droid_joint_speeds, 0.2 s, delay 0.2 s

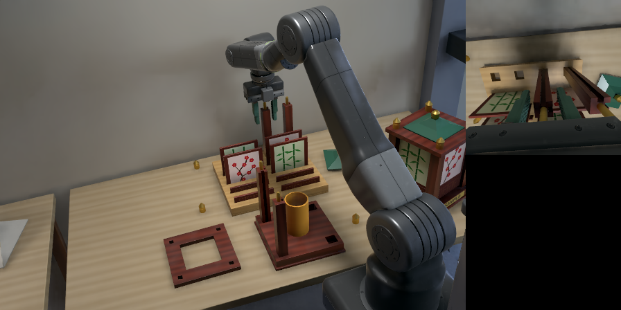R joints -9 55 51 0 74 12, 719 37 164, 0 0 -100, -5 -100 0, 44. Torso joints 450. Camera -479 452 899, 80 -20 -56, -31 -95 -10

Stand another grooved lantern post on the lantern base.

[0.00, 0.00, 0.00, 0.00, 0.00, -0.01, 1.00, 0.000]
